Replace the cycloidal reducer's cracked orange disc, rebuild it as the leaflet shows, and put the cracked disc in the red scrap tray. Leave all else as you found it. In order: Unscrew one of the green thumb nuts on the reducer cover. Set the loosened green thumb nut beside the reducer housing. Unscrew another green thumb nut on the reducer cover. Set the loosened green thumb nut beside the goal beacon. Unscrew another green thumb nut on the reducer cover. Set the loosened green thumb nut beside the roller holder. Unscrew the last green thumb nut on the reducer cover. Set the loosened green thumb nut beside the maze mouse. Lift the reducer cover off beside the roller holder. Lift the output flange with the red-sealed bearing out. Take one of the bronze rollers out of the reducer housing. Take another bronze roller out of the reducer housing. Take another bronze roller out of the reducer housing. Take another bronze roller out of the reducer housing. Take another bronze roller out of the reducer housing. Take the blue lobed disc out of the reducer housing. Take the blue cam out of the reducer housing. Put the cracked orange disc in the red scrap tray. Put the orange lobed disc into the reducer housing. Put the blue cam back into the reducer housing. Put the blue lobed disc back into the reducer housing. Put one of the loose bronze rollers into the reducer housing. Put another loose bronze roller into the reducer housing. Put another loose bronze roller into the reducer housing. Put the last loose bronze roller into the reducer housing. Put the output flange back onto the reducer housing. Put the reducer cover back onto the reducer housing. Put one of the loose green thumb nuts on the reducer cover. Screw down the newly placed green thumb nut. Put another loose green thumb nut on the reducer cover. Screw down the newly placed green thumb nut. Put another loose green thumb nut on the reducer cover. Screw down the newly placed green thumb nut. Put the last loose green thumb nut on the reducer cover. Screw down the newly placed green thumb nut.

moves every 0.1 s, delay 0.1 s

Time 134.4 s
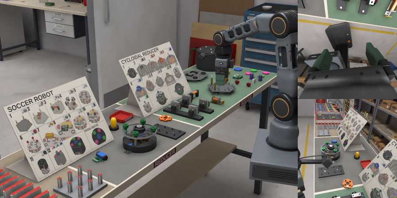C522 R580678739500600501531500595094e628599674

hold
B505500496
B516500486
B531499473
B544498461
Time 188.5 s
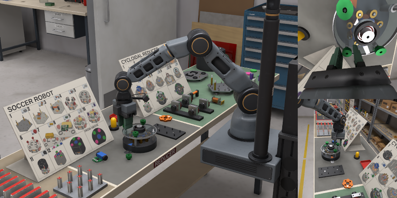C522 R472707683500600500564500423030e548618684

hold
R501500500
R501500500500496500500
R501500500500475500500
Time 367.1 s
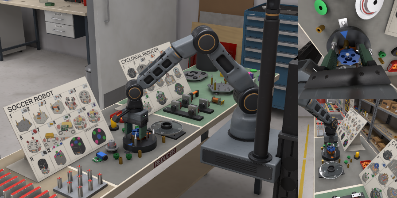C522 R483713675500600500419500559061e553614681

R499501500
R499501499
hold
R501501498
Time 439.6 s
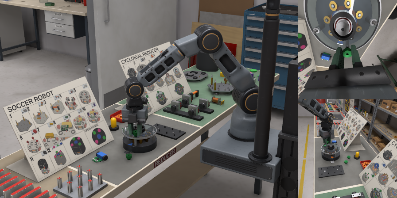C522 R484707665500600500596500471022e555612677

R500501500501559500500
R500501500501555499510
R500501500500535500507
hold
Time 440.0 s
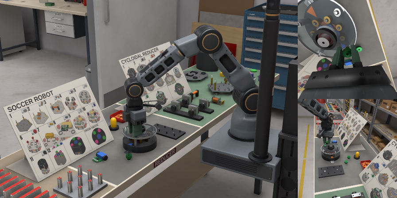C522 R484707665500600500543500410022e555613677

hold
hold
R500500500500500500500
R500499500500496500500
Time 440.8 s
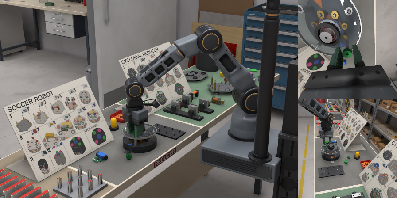C522 R484707665500600500577500437029e555613677

R500500500499442500500
R500500500500442500500
R500500500500441500500
R500500500499441500500
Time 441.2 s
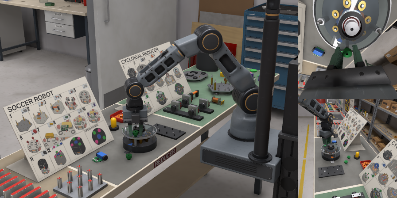C522 R484707665500600500598500520029e555613677

R500500500499441500500
R500500500500441500500
R500500500500441500500
R500500500500441499500
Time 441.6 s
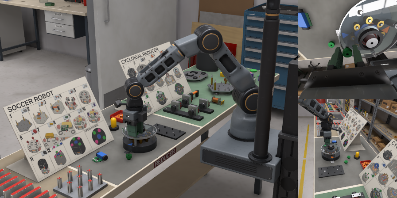C522 R484707665500600500546500589029e555612677

R500500501500441500500
R500500500499441500500
R500499500499441500500
R500500500500440500500
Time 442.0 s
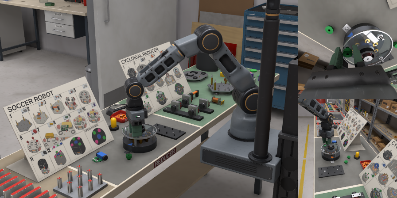C522 R484707665500600500459500591029e555613677

R500500500500441500500
R500500500500442500500
R500500500499442500500
R500500500499441500500
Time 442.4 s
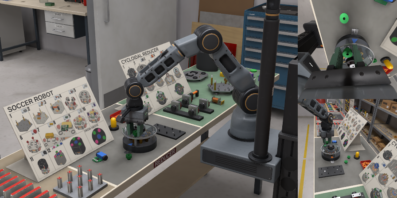C522 R484707665500600500403500525029e555613677

R500500501500441500500
R500500500500441500500
R500500500500441500500
R500500500499446500489
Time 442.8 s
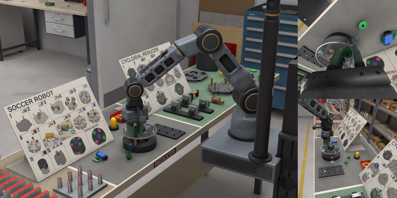C522 R484707665500600500420500440029e555613677

R500500500499466500500
R500500500500488500500
hold
hold
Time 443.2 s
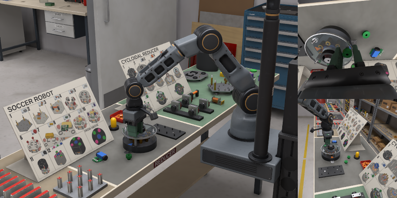C522 R484707665500600500451500413025e555613677

hold
R500500500500504500500
R500500500500525500500
R500500500500547500500
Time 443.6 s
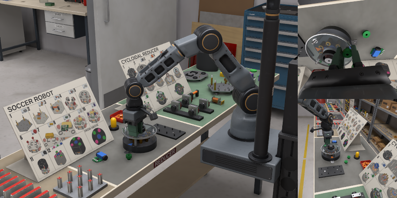C522 R484707665500600500445500417023e555613677

R500500500501557500500
R500500500501558500500
R500500500501559500500
R500500500500560500500
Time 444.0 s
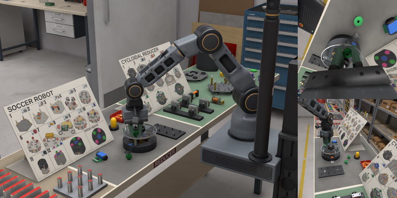C522 R484707665500600500401500486023e555613677

R500500500500559500500
R501500500501560500500
R501500500501559500500
R501500500500559500500
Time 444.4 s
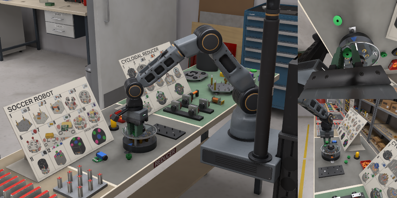C522 R483707665500600500428500569023e555613677

R501500500500560500500
R501500500500559500500
R500500500500558500500
R500500500501559500500
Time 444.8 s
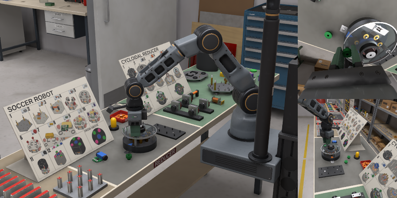C522 R484707665500600500508500600023e555613677

R500500500501560500500
R500500500500560500500
R500500500500559500500
R500499500501559500500
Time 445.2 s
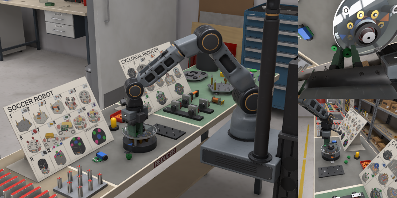C522 R484707665500600500583500556023e555613677

R500499500501560500500
R500500500500559500500
R501500500500559500500
R501500500501559500500
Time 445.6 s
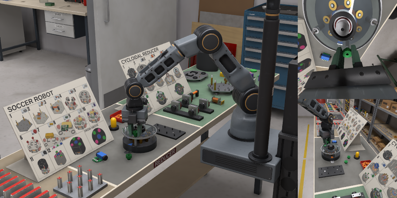C522 R483707665500600500596500471023e555613677

R501500500501559500500
R501500500500555500500
R501500500500534500500
R501500500500512500500
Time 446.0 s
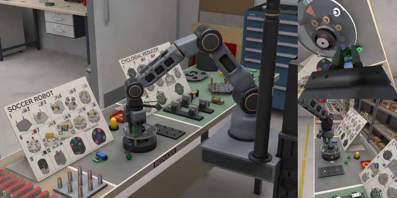C522 R483707665500600500543500410023e555613677

hold
hold
R501499500500499499510
R501499500500499499507
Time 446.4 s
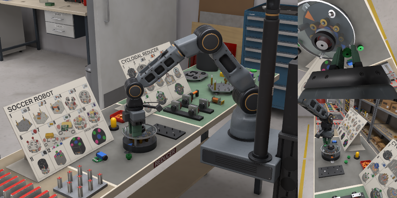C522 R483707665500600500539500408023e555613677

R501499500500500500500
hold
hold
R500500500
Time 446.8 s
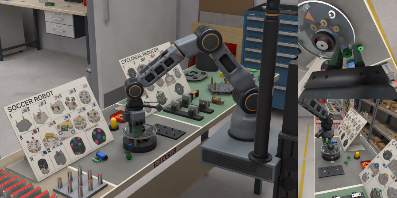C522 R484707665500600500539500408030e555613677

R500501500500495500500
R500500500500475500500
R500500500500453500500
R500500500499443500500
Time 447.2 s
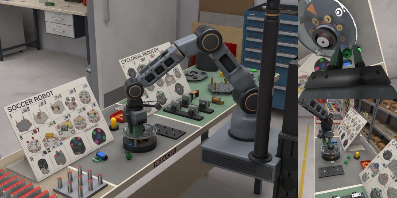C522 R484707665500600500562500421030e555613677

R500500500499442500500
R500500501500442500500
R500500500500440500500
R500500500499441500500
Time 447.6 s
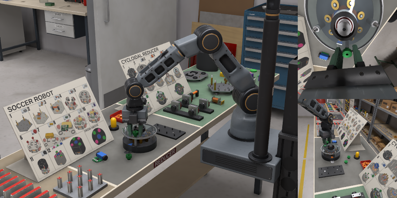C522 R484707665500600500600500498030e555613677

R500499500499441500500
R500499500500441500500
R500500500500441500500
R500500500500441500500
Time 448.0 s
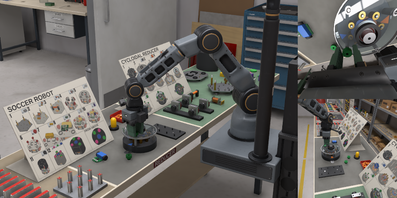C522 R484707665500600500564500577030e555613677

R500500500499442500500
R500500500499441499500
R500500501500441500500
R500500500500441500500
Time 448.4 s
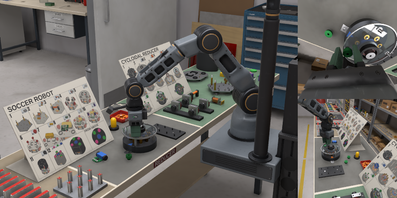C522 R484707665500600500480500598030e555613677

R500500500500442500500
R500500500499441500500
R500500500499441500500
R500500500500441500500
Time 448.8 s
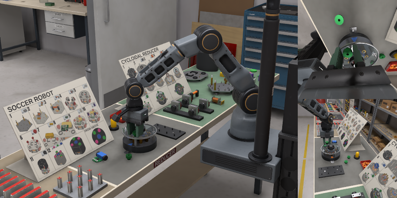C522 R484707665500600500411500546030e555613677

R500500500500441500500
R500500500500441500500
R500500501499441500500
R500500500499441500500
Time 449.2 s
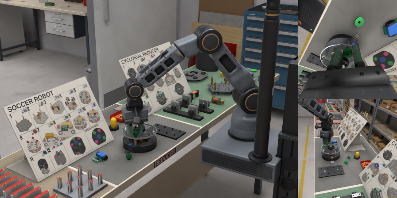C522 R484707665500600500409500460030e555613677

R500500500500446500488
R500500500500465500500
hold
hold
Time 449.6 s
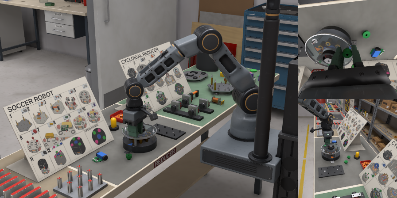C522 R484707665500600500451500413024e555613677

R500500500500504500500
R500500500500525500500
R500500500500547500500
R500500500501558500500
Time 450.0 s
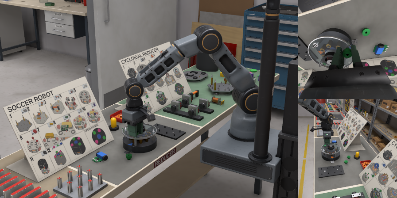C522 R484707665500600500430500429023e555613677

R500500500501559500500
R500500500501559500500
R500500500500559500500
R500500500500558500500
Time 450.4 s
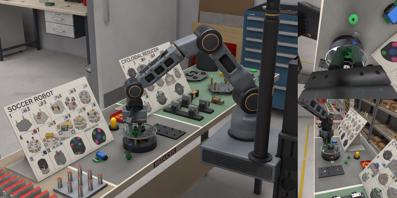C522 R484707665500600500400500509023e555613677

R501500500501560500500
R501500500501560500500
R501500500500559500500
R501499500500559500500
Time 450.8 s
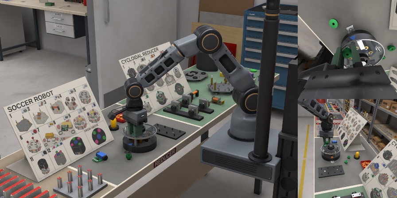C522 R483708665500600500445500583023e555613677

R501499500500559500500
R500500500501559500500
R500500500501559500500
R500499500501559500500
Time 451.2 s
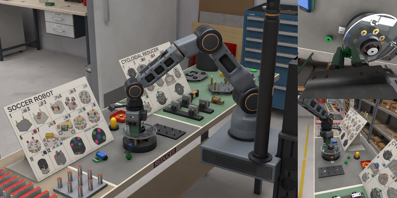C522 R484708665500600500530500595022e555613677

R500499500501559500500
R500499500501559500500
R501499500500559500500
R501499500500558500500
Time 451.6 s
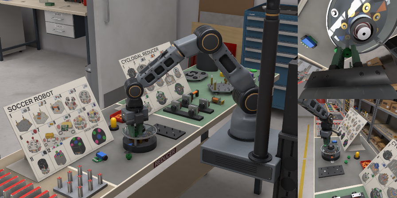C522 R484708665500600500593500536022e555613677

R501500500501560500500
R501499500501559500500
R501499500501559500500
R501499500500559500500
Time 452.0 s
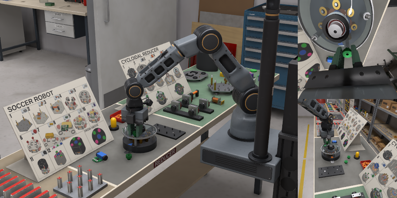C522 R484708665500600500587500450022e555613677

R501499500501555500510
R501499500501535500508
R501499500500512500500
hold
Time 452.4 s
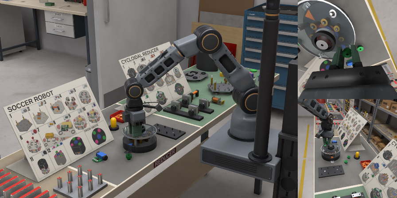C522 R484708665500600500540500408022e555613677

hold
R500500500
R499501500500496500500
R500500500500475500500
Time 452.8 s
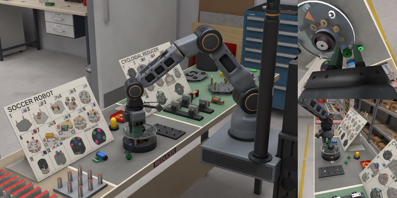C522 R484708665500600500540500408030e555613677

R500500500500453500500
R500500500499442500500
R500500500499441500500
R500500500500441500500
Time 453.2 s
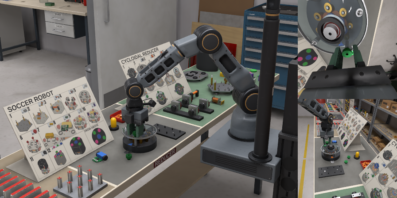C522 R484708665500600500589500455030e555613677

R500500500500441500500
R500500500499441500500
R500500501499441500500
R500499501500441500500
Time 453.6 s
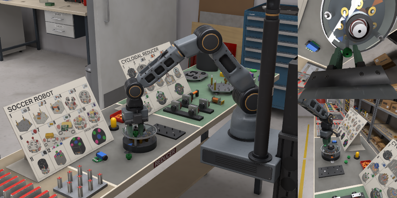C522 R484708665500600500591500542030e555613677

R500500500500441500500
R500500499500442500500
R500500500500441499500
R500500500500441499500
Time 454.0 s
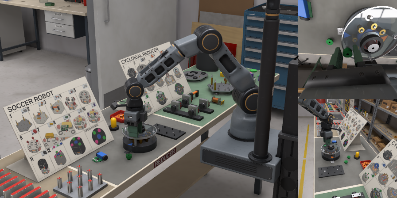C522 R484708665500600500525500597030e555613677

R500500500499441500500
R500500500499441500500
R500500501499441500500
R500500500500441500500
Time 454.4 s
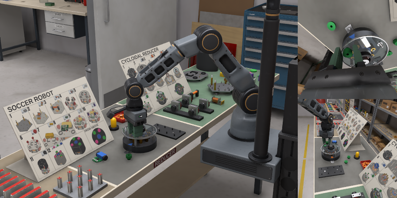C522 R484708665500600500440500580030e555613677

R501500500500441500500
R501499500499441500500
R500500500499442500500
R500500500500441500500
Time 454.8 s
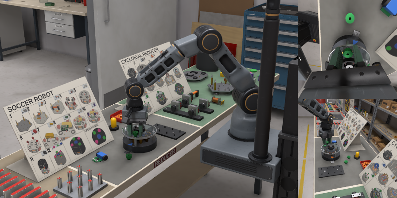C522 R484707665500600500400500503030e555613677

R500500500500442500500
R500500500499442500500
R500500501499446500488
R500500500500465500500
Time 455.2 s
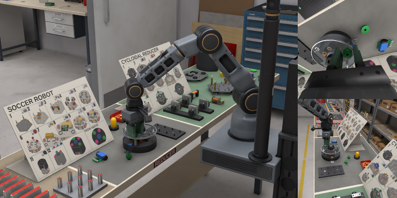C522 R484708665500600500434500425030e555613677

hold
hold
hold
hold
R500500500500525500500
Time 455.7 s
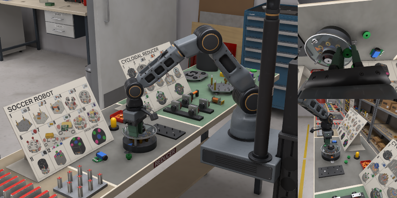C522 R484708665500600500451500413023e555613677

R500500500500549500500
R500500500500558500500
R500500500501559500500
R500500501501559500500
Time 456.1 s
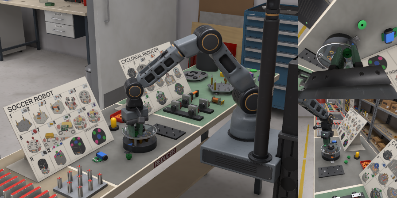C522 R484708665500600500406500465023e555613677

R500500501501559500500
R500500501501560500500
R501500501501560500500
R501500501500559500500
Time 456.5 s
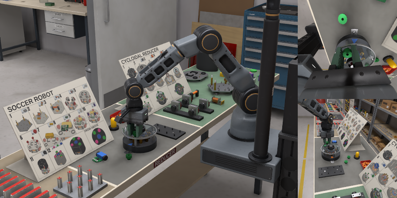C522 R483708665500600500414500551023e555613677

R501500501500559500500
R500500500500559500500
R500500500501559500500
R500500500501560500500
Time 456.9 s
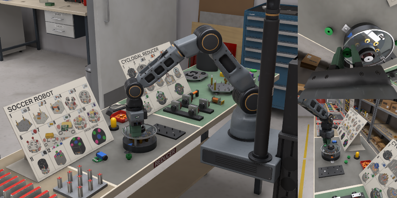C522 R484708665500600500486500599023e555613677

R501500500501559500500
R501500500501558500500
R501500500501558500500
R501500500500558500500
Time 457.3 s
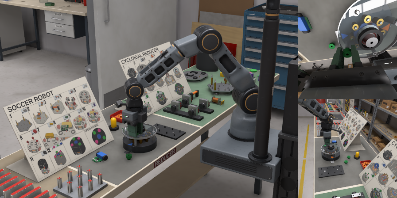C522 R484708665500600500569500572023e555613677

R501500500500558500500
R500500500500559500500
R500500500501559500500
R501500500501559500500
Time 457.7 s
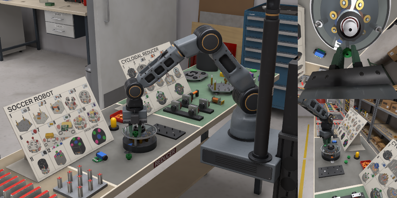C522 R484708665500600500600500492023e555613677

R501500500500559500500
R501500500500559500500
R501500500501556500510
R501500500501535500507
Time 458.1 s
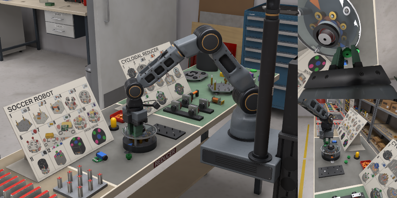C522 R484708665500600500557500418023e555613677

hold
R501499500500502500500
R500499500500496500500
R499500500500475500500
